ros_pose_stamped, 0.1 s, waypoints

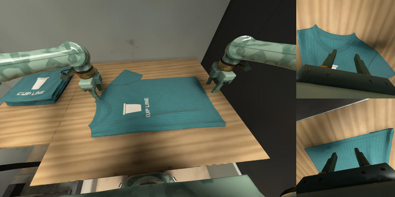R 543 -391 94, 0 0 -100, -100 1 0, 55. L 546 221 93, -1 0 -100, 100 0 -1, 55. Base. Head -5 52. Camera 185 -7 485, 61 -5 -79, -9 -100 0
right_pose: {position: {x: 0.5428, y: -0.3910, z: 0.0939}, orientation: {x: -0.702, y: 0.712, z: 0.000, w: 0.003}}
right_gripper: {position: 0.0550}
left_pose: {position: {x: 0.5462, y: 0.2214, z: 0.0934}, orientation: {x: -0.707, y: -0.707, z: 0.002, w: 0.003}}
left_gripper: {position: 0.0553}
base: {forward: 0.0000, left: 0.0000, turn_left: 0.000}
head: {pan: -0.088, tilt: 0.907}

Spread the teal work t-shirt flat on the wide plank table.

right_pose: {position: {x: 0.6026, y: -0.3962, z: 0.0739}, orientation: {x: -0.702, y: 0.713, z: -0.001, w: 0.012}}
left_pose: {position: {x: 0.6069, y: 0.2261, z: 0.0734}, orientation: {x: -0.705, y: -0.709, z: -0.004, w: 0.001}}
base: {forward: 0.0001, left: -0.0001, turn_left: 0.000}
head: {pan: -0.071, tilt: 0.904}
